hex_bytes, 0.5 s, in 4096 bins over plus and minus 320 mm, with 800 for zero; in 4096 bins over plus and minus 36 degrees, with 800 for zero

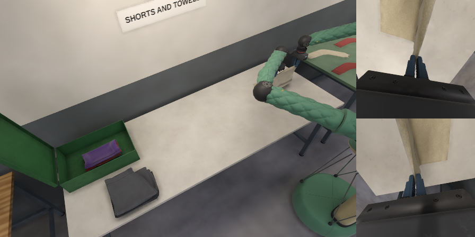R 839 1085 1443, -1 100 0, -45 -1 89, 6. L 640 1086 1341, 0 100 0, 45 0 -89, 6. Base. Camera 1317, -8 75 66, 99 11 0

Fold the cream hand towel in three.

7FC6CB93E800800800EFB7FF933941800800800EEF800800800
